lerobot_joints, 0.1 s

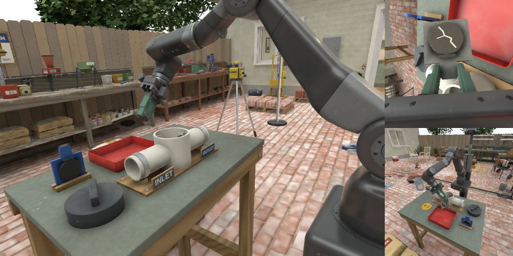R joints -2 52 46 42 87 -23, 698 120 161, -8 66 -74, 32 -69 -65, 29. Torso joints 446. Base. Camera 71 542 332, 66 -69 -29, -73 -68 -5
{"j1.pos": -1.8, "j2.pos": 52.0, "j3.pos": 45.8, "j4.pos": 41.8, "j5.pos": 87.3, "j6.pos": -22.7, "grip.pos": 26, "t1.pos": 446.3, "forward.pos": 0.0, "left.pos": 0.0, "turn_left.pos": 0.0}

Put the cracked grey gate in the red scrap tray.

{"j1.pos": -2.8, "j2.pos": 55.2, "j3.pos": 42.7, "j4.pos": 39.2, "j5.pos": 86.3, "j6.pos": -41.0, "grip.pos": 17, "t1.pos": 446.3, "forward.pos": 0.1, "left.pos": 0.1, "turn_left.pos": 0.0}
